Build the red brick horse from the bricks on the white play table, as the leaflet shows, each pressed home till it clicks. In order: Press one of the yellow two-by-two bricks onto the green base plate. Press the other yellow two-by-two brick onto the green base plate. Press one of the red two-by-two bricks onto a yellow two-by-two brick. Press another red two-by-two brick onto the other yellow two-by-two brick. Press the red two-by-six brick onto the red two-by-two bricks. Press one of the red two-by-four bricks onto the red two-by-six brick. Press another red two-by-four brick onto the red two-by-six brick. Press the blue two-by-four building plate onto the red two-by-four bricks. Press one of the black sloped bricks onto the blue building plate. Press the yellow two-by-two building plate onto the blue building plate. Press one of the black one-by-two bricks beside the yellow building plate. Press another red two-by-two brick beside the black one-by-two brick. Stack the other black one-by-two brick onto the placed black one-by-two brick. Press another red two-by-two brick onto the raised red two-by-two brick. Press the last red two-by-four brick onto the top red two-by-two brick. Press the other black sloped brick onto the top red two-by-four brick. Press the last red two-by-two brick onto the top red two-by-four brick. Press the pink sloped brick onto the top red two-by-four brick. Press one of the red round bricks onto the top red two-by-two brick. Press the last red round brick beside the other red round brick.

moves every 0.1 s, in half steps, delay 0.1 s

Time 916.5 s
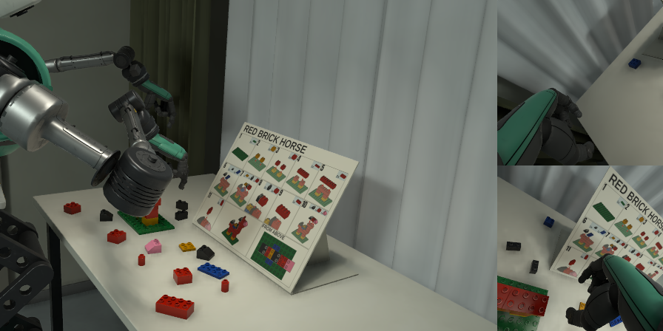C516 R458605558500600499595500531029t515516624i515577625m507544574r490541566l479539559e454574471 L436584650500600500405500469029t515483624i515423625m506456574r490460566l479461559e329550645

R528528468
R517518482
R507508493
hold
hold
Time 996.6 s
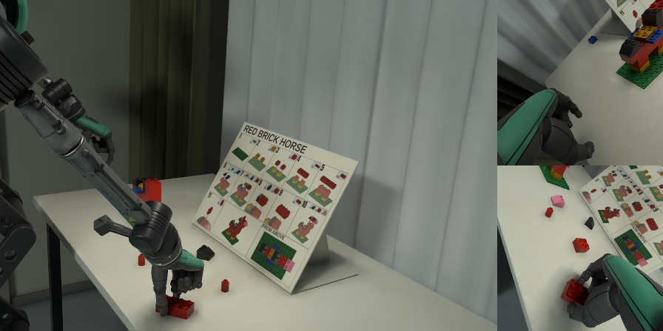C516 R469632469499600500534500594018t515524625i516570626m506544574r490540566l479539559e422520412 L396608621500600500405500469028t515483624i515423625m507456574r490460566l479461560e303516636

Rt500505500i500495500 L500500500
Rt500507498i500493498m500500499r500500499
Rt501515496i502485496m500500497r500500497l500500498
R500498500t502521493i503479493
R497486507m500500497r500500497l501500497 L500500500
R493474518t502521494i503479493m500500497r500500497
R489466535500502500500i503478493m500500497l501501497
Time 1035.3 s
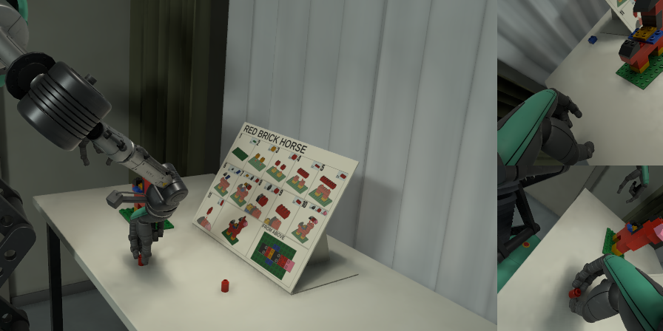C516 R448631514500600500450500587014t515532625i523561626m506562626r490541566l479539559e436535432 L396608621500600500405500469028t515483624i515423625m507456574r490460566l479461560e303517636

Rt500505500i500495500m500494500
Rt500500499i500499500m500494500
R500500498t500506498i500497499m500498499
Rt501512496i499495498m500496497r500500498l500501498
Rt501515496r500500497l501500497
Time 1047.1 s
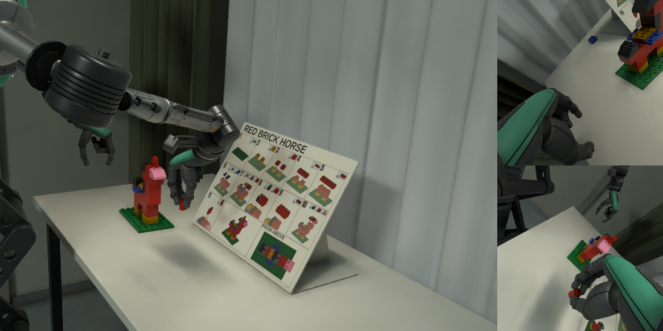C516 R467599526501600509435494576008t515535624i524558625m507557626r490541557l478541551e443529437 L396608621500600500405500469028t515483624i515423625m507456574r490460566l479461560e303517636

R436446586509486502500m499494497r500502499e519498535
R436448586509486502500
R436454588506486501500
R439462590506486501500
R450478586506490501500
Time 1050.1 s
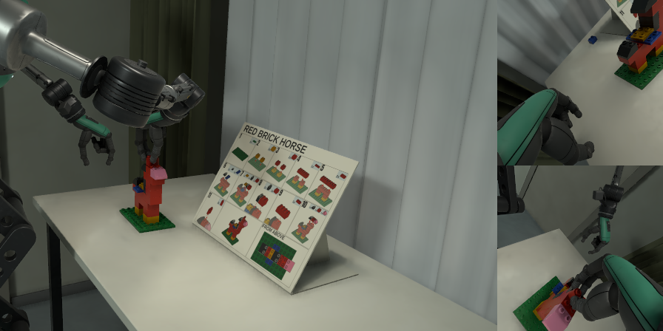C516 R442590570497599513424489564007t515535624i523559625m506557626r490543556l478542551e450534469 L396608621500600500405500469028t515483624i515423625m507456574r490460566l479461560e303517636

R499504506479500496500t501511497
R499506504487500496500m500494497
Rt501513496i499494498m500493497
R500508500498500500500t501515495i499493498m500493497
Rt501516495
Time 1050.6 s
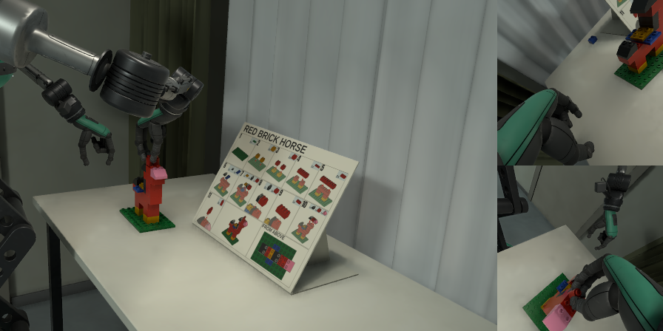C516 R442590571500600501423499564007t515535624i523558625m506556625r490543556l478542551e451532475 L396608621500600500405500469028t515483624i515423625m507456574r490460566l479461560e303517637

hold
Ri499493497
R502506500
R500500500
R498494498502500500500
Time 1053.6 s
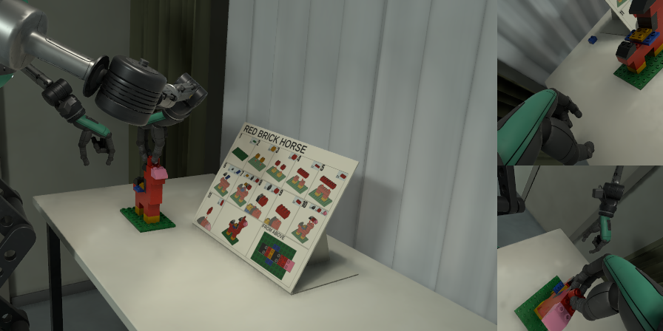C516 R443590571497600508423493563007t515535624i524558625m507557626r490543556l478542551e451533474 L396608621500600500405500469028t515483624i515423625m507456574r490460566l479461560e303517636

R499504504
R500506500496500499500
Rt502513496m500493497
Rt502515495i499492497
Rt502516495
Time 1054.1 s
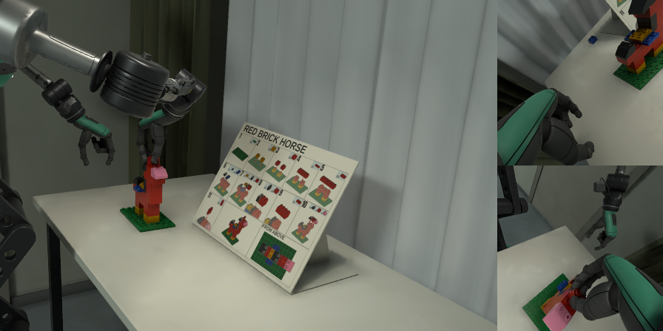C516 R443591572498600502423497564007t515535625i523558625m506556625r490543556l478542551e451532477 L396608621500600500405500469028t515483624i515423625m507456574r490460566l479461560e303517636

hold
R500504500m500492496
hold
R500506500
R500508498
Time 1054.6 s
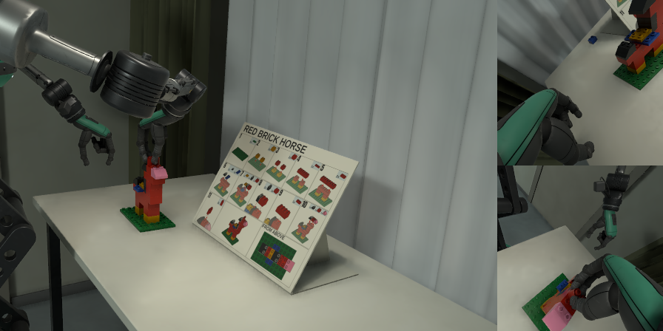C516 R443591572498600502423497564007t515535625i524558625m507556625r490543556l478542551e451532477 L396608621500600500405500469028t515483624i515423625m507456574r490460566l479461560e303517637

R500510498
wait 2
R500504500t501512496i499494498m499494498
R498500500t500504499i500498499m500498499
R498500500t500499500i500501500m500501500
R498498500t500499500
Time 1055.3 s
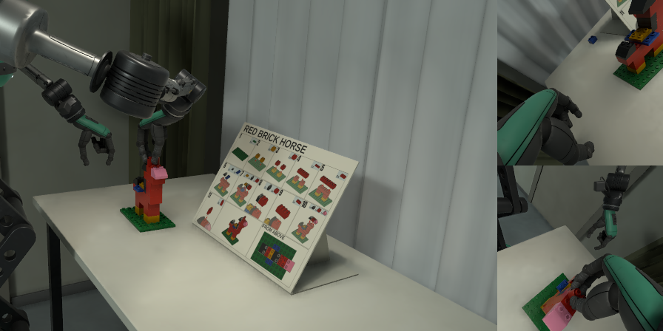C516 R443591572498600502423498564008t515534625i524558625m507557625r490543556l478542551e451532477 L396608621500600500405500469028t515483624i515423625m507456574r490460566l479461560e303517636

R498492500t500498500i500502500m500502500
R500484500t500501500i499500500m500500499
R499474496t500498500i500503500m500503500
R494468489t500493500i500508500m500510500r500498504l500499503e507482486
R479464466t500487499i500514500m500515500e509478462
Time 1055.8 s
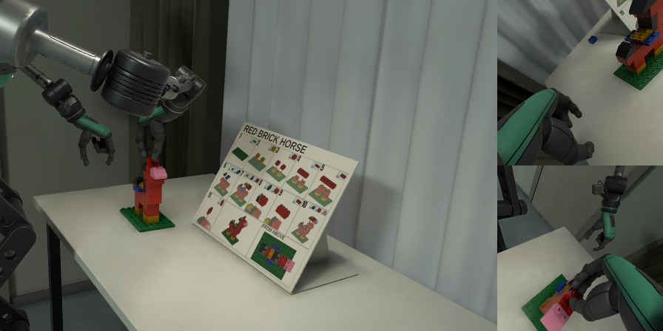C516 R442587571498600502423497564013t515532625i524561625m507559625r490543556l478542551e452530475 L396608621500600500405500469028t515483624i515423625m507456574r490460566l479461560e303517636

R465462440t500483500i500517500m500518500r500498507l501498506
R453468418t500482500i500518500m500518500r500500504
R447476409i500511500r500500504l500500503
R451482418i500506500r500500502l500500502
R458486433m499502500r500500502l500500502
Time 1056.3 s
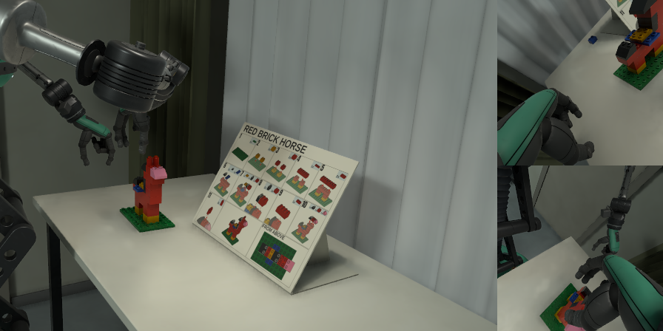C516 R433580555499600503423497564056t515511625i524583625m507583625r490541563l479539557e452527458 L396608621500600500405500469028t515483624i515423625m507456574r490460566l479461560e303517636

R470490453r500500502
R482492471
R493496487r500499501l501500501
Rr500499501
R500500500
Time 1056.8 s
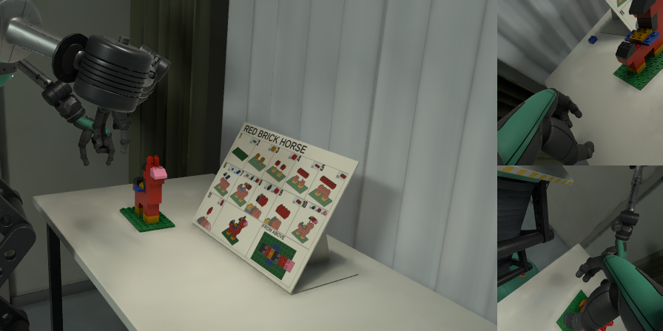C516 R426577544498600502423497564060t515509625i524584625m506584625r490541566l479539559e449525447 L396608621500600500405500469028t515483624i515423625m507456574r490460566l479461560e303517636

hold
hold
hold
hold
hold
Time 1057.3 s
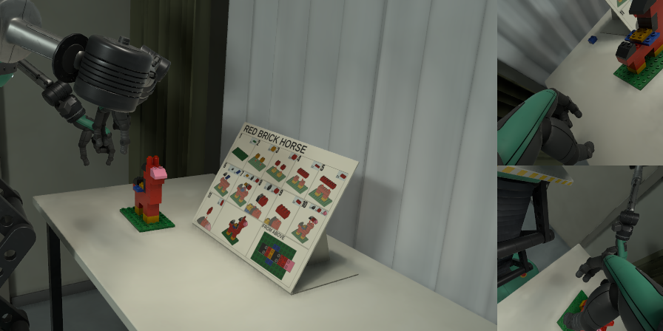C516 R426577544498600502423497564060t515509625i524584625m506584625r490540566l479539560e449525447 L396608621500600500405500469028t515483624i515423625m507456574r490460566l479461560e303517636

hold
hold
hold
hold
hold
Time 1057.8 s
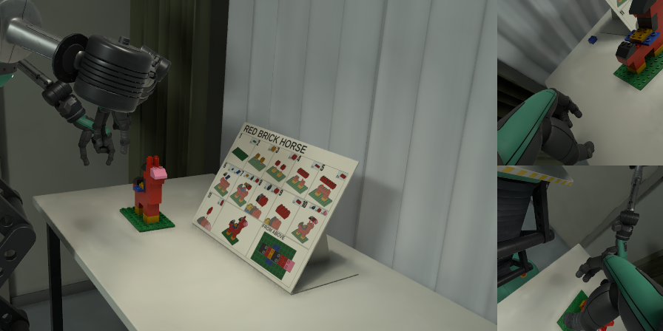C516 R426577544498600502423497564060t515509625i524584625m506584625r490540566l479539560e449525447 L396608621500600500405500469028t515483624i515423625m507456574r490460566l479461560e303517636

done
